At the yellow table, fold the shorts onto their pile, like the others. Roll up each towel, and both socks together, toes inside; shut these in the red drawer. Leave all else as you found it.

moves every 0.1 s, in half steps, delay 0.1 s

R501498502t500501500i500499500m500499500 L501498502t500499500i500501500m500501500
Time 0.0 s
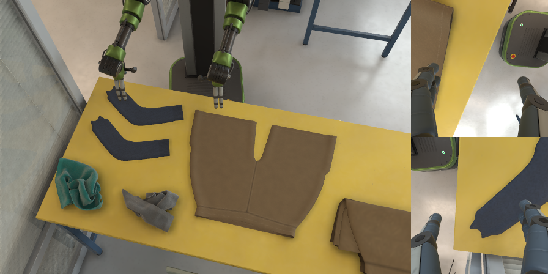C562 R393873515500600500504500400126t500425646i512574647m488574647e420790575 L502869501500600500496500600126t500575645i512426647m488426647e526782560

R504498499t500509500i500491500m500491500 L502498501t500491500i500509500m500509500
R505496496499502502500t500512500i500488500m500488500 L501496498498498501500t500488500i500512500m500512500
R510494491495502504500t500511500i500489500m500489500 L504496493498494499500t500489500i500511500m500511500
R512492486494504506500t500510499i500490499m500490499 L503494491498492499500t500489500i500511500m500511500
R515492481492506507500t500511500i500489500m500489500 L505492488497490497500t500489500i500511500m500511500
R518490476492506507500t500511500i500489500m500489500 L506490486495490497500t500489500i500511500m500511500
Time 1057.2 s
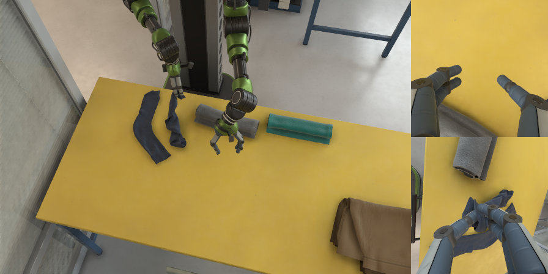C562 R460855492513585449507448415000t500493646i512505647m488505648e414801581 L511855421506593463401500484060t500539646i512462647m488462647e520796530

R505520530507496507500
R502516522506498506500
R504510517505498504500
R502506511
hold
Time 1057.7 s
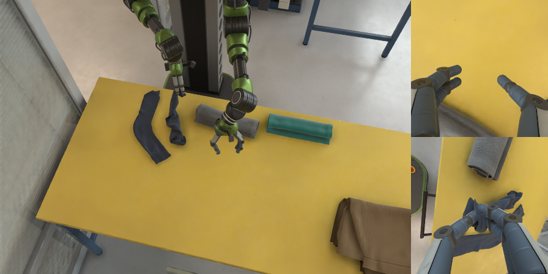C562 R461859497510588454511453413000t500493646i512505647m488505648e414802582 L511855421506593463401500484060t500539646i512462647m488462647e520796530

R499500503
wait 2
L493498504
L488500507500502500500
L477504512
L470506517503502501500
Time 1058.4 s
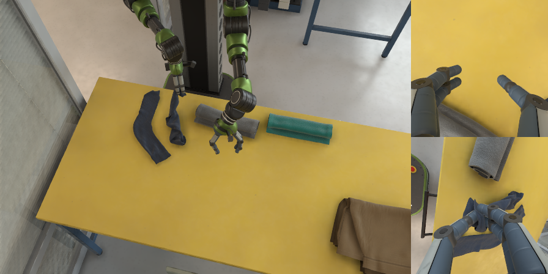C562 R461860497510588454512453413000t500493646i512505647m488505648e414802582 L510855421506593463401500485060t500539646i512462647m488462647e520797531

L461508520503504501500
L454510524506504501500
L448512526506504501500
L446512527506504501500
L442512528504506500500
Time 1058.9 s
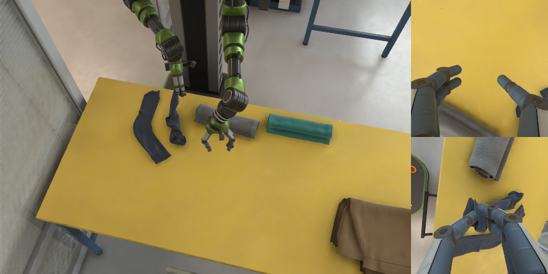C562 R461860497510588454512453413000t500493646i512505647m488505648e414802582 L501857425504594466401500487060t500539646i512462647m488462647e518797533

L443512529504506500500
L443514529504506500500
L443514529506504501500
L443514529506504501500
L442514528506504501500
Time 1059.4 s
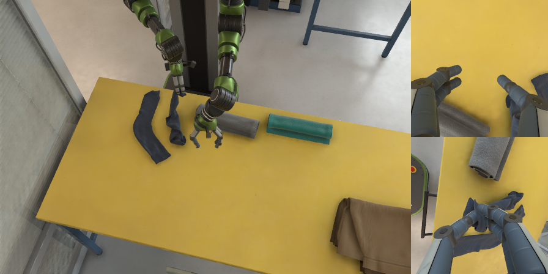C562 R461860497510588454512453413000t500493646i512505647m488505648e414802582 L489861431503595469400501491060t500539646i512462647m488462647e516798535

L442514528506506501500
L442514528506506501500
L444512528506506501500
L446512527
L454510524503504501500
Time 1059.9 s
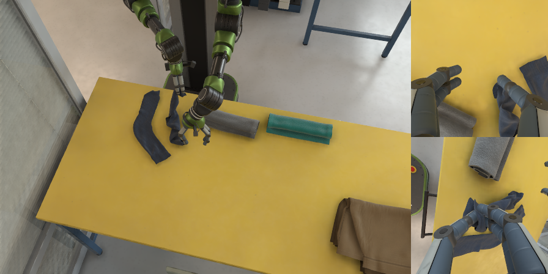C562 R461860497510588454512453413000t500493646i512505647m488505648e414802582 L477864436502596473400500495060t500539646i512462647m488462647e513798536

L459510521503504501500
L467506516503504501500
L477504512503502501500
L486502509
hold
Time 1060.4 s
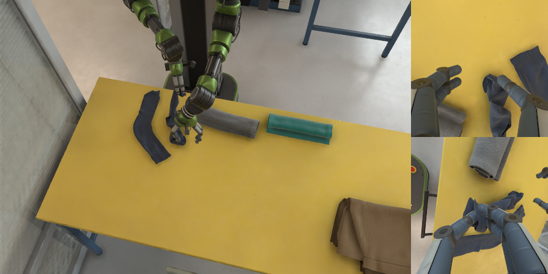C562 R461860497510588454512453413000t500493646i512505647m488505648e414802582 L470866439501597475400500497060t500539646i512462647m488462647e511798536

hold
hold
L495498503502502503500t500504500i500496500m500496500
L489498505506504506500t500513500i500487500m500488500
L481498507511506510500t500517500i500483500m500483500
L476498511513508513500
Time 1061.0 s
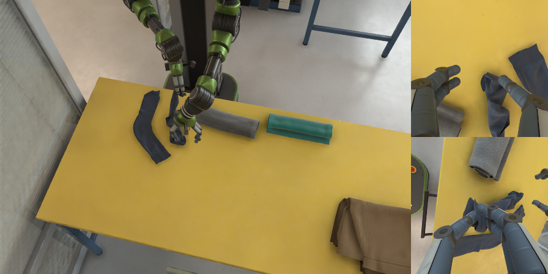C562 R461860497510588454512453413000t500493646i512505647m488505648e414802582 L469866440499597476400499498068t500543646i512458647m488458647e511798535

L470498512515508516500
L466498514516510518500
L466500514519510519500
L469500515519512519500
L473500513516510518500
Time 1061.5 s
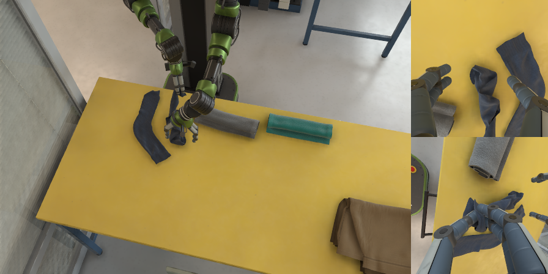C562 R461860497510588454512453413000t500493646i512505647m488505648e414802582 L462866442487598487401487503094t500556646i512445647m488445647e510796530

L473500513513510518500
L477502512512508516500
L479502511511508514500
L481502512510508515500
L483502511507508515500
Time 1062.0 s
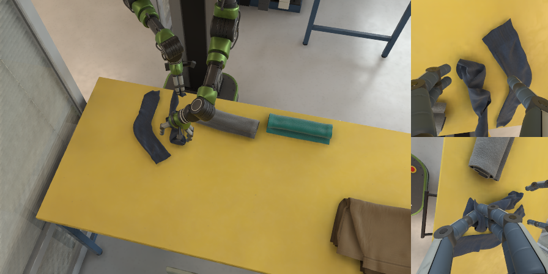C562 R461860497510588454512453413000t500493646i512505647m488505648e414802582 L457866445475597499404475508095t500556646i512445647m488445647e509794524

L488504510506508513500
L491506508505506511500
L494516509504506510500
L495524508501504509500
L499524506500504507500
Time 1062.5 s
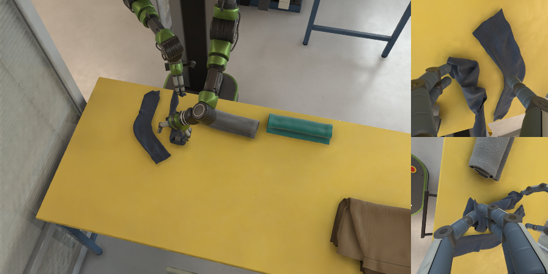C562 R461860497510588454512453413000t500493646i512505647m488505648e414802582 L454868446466594505407466512095t500556646i512445647m488445647e509792521

L500522504500502504500
hold
L499506503
hold
hold
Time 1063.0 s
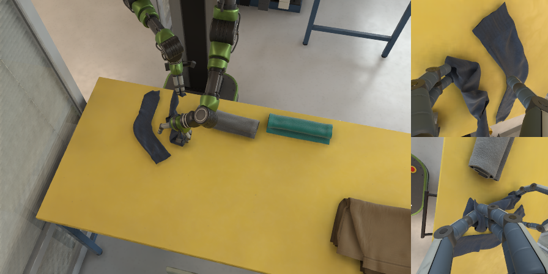C562 R461860497510588454512453413000t500493646i512505647m488505648e414802582 L453872447463593506408463513095t500556646i512445647m488445647e508790518

hold
L498502504
L495506503
L495510503
L495510503
L493510504
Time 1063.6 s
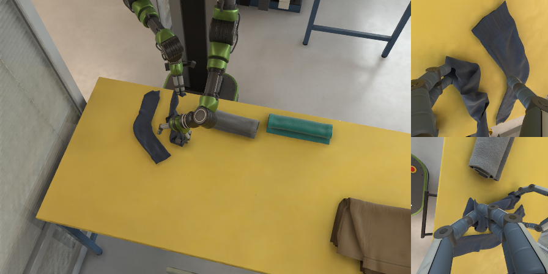C562 R461860497510588454512453413000t500493646i512505647m488505648e414802582 L453874447463593506408463513095t500556646i512445647m488445647e508790517

L493510504
L495508503498500501500
hold
L499500503
hold
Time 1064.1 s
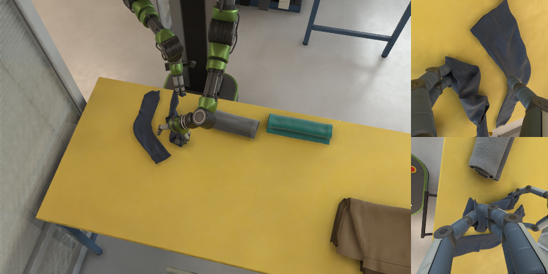C562 R461860497510588454512453413000t500493646i512505647m488505648e414802582 L452875447463593505408462513095t500556646i512445647m488445647e507789516

hold
Li500499500
L499500503
L499502503
hold
L499502503
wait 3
R500500504 Li500498500
R501502509499500503500
R501504513
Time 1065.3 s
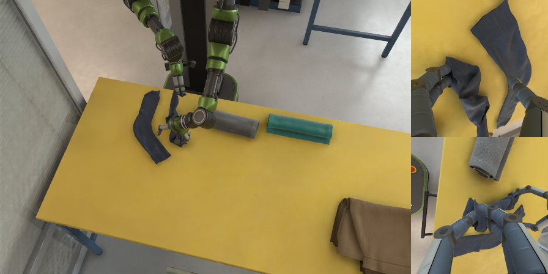C562 R461860497510588454512453413000t500493646i512505647m488505648e414802582 L452876447463593505408463513094t500556646i512445647m488445647e507789516

R500506519500498504500
R502508522
R503510527502496503500
R503510527503496505500
R501510528502496506500 Li500497500
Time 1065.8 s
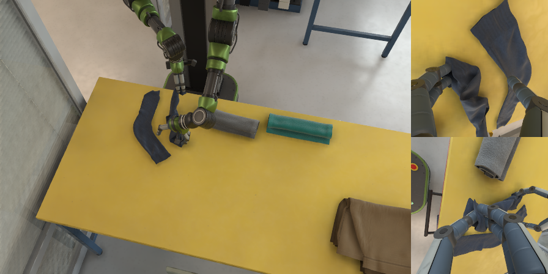C562 R461861500508588454514453413000t500493646i512505647m488505648e413802584 L452876447463593505408463513095t500556646i512445647m488445647e507789516

R503510527502496506500
R503510527502496506500
R503510527502496506500
R503510527502496506500
R503510527502496506500
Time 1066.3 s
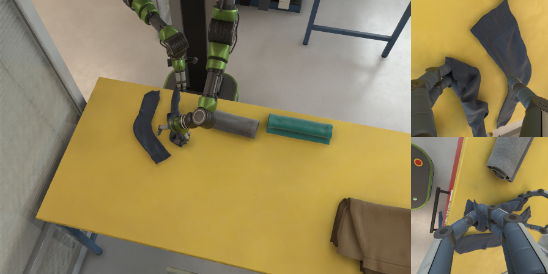C562 R461863506505589455518455412000t500493646i512505647m488505648e412802586 L452876447463593505408463513095t500556646i512445647m488445647e507789516

R503510527502496506500
R504510528502496506500
R504510528502496506500 Lm500499499
R503510527502494506500
R503510527502494506500
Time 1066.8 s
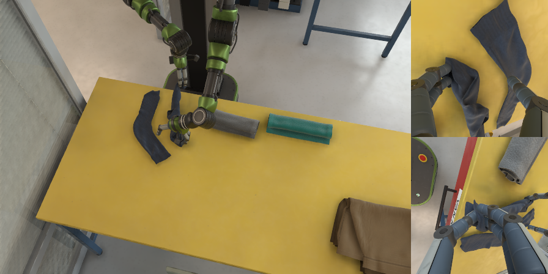C562 R462866511503590456523457413000t500493646i512505647m488505648e411802587 L452876447463593505408463513095t500556646i512445647m488445647e507789516

R503512527502494506500
R504512526502494506500 Lm500500501
R504512526502494506500
R504510526502494506500 Li500496500
R504510528502494506500 Li500496499m500501500
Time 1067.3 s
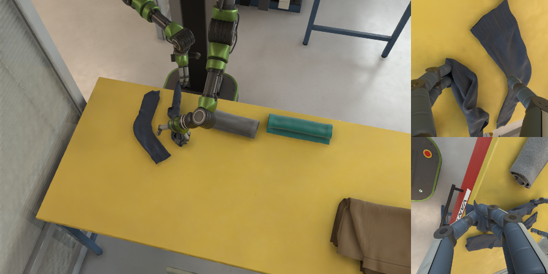C562 R462868516500590457528459413000t500493646i512505647m488505648e410802589 L452876447463593505408463513095t500556646i512445647m488444647e507789516

R504510528500494507500
R504510528500492507500
R504510526500492507500
R506510525502492506500 Li500497500
R505510523502494506500
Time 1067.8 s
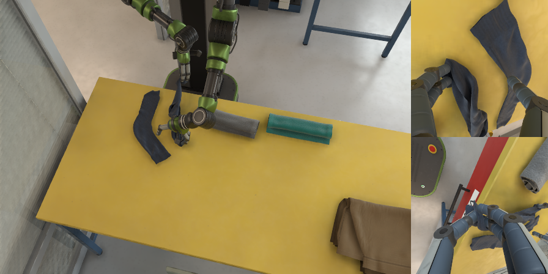C562 R463870522498590457535461415000t500493646i512505647m488505648e408802589 L452876447463593505408463513095t500556646i512444646m488445647e507789516

R505508518502494506500
R502506515
hold
Li500497501
Lm500499500
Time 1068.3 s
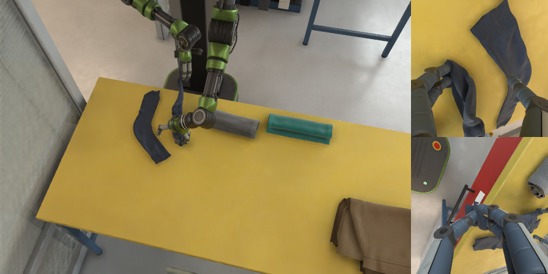C562 R464872525496591458539463416000t500493646i512505647m488505648e408802589 L452876447463593505408463513095t500556646i512444646m488445647e507789516

hold
L499502503
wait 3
Li500498500
hold
R500500500 Li500498499
hold
hold
R501500502 L501494502499500498500t500492500i500507500m500508500
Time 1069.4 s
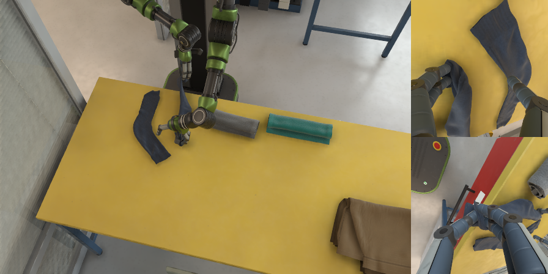C562 R464872525496591458539463416000t500493646i512505647m488505648e408802589 L452876447463593505408463513095t500556646i512444646m488444647e507789516

L504488502t500488500i500513501m500512500
L507476500497498495500t500489500i500513501m500512500
L511468498495496492500t500489500i500512500m500512500
R499498503498500501500 L512466497493496488500t500488500i500511500m500512500
L512468497491494486500t500488500i500512500m500512500
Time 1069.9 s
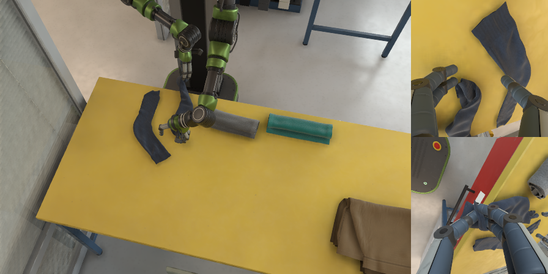C562 R464872525496591458539463416000t500493646i512505647m488505648e408802589 L453872447467594502407467513066t500542646i512459647m488459647e508792521

L512472497491494486500t500492500i500507500m500507500
L514478496490494488500t500495499i500504499
L515482493489496486500t500497500i500503500m500503500
L515484493489496486500t500496499i500503499
L513484494488496484500t500490498i500508499m500508499
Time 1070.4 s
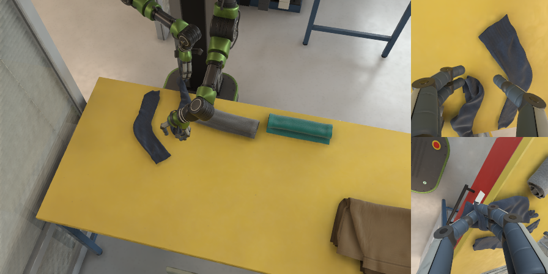C562 R464872525496590458539462416000t500493646i512505647m488505648e408802589 L456868446475597496404476511047t500532645i512468646m488468647e509794526

L513486494488496484500t500498500i500501500m500502500
L514490496488496484500t500493499i500505500m500506499
L513492494489496486500t500504501i500499501m500499500
L511496495490496488500
L508496497
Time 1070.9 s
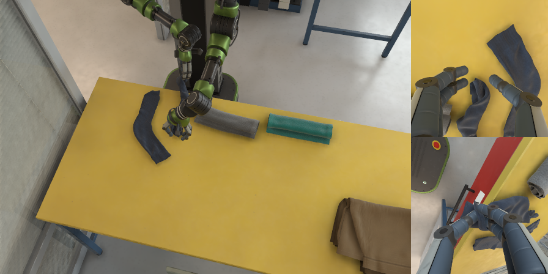C562 R464872525496590458539463416000t500493646i512505647m488505648e408802589 L459865444487598487401488510034t500525644i512473646m488474646e509796530

L504498500496498493500
hold
L500498500499500498500
hold
hold
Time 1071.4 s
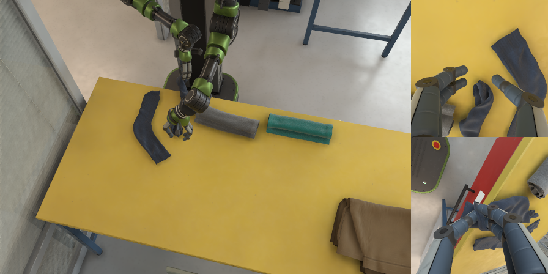C562 R464872525496590458539463416000t500493646i512505647m488505648e408802589 L460865443491598484401493509040t500529645i512472647m488472646e509796531

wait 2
R497498502501498502500 L498502508499498498500t500509500i500491500m500491500
R491496501499496503500 L495506515499494498500t500510500i500490500m500490500
R484494501499492506500 L493512526498490497500
R478494502500490507500 L492516531497488495500
R476492503499488510500 L490520537498486494500
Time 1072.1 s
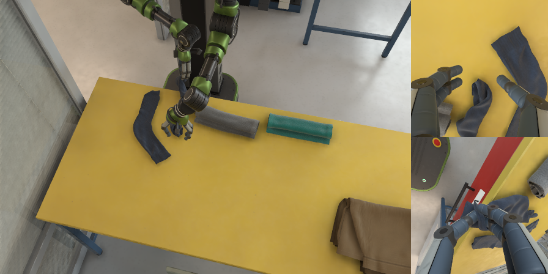C562 R462872525495590457542463417000t500493646i512505647m488505648e408802590 L459866445493598483400494506058t500538645i512463647m488463646e509797533

R473492503499488510500 L488520536498486494500
R473492503499488510500 L489520538498484494500
R473492503499488510500 L488520536498484494500
R478492502498490508500 L490516533497486495500
R482494502499492506500 L492512524498490497500
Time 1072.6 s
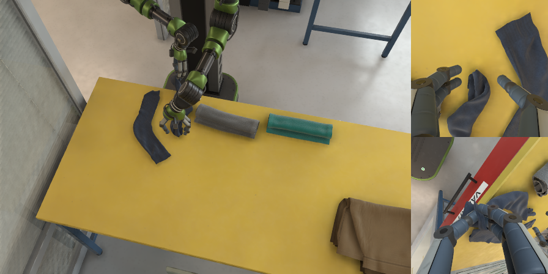C562 R457870525493590457552466422000t500493646i512505647m488505648e406801591 L457871452500598482400499495060t500539645i512462647m488462646e509799540

L496506517
hold
hold
hold
L499504503
L500508504502500499500
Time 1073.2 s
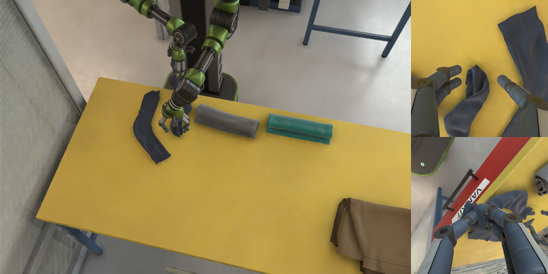C562 R455870525493589456555467423000t500493646i512505647m488505648e405801592 L456872455501598481400500491060t500539645i512462647m488462646e510799543

L500514504
L502518506
L503522508503500501500
L503524508
L504524507503500501500
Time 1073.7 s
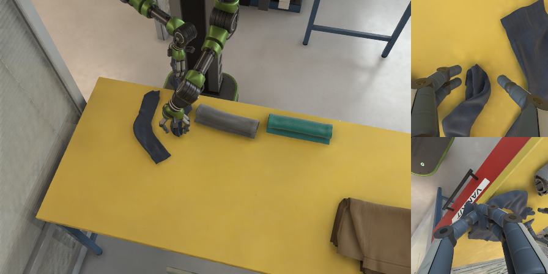C562 R455870525493589456555467423000t500493646i512505647m488505648e405801592 L456876456501598483400500491060t500539645i512462647m488462646e509799542

L504524507502500499500
L504520507502500499500
L502514506
L500508504503500501500
hold
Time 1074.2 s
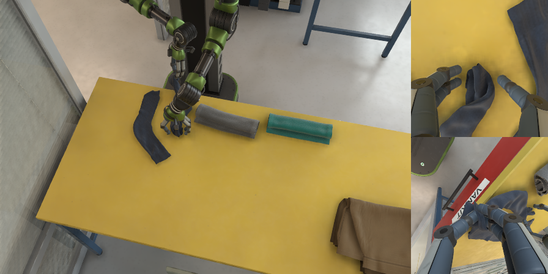C562 R455870525493589456555467423000t500493646i512505647m488505648e405801592 L457880457502599484400500491060t500539645i512462647m488462646e509799542

hold
hold
Lt500496500i500504500m500504500
Lt500495500i500505500m500505500
Li500505500
Lt500495500i500505500m500505500
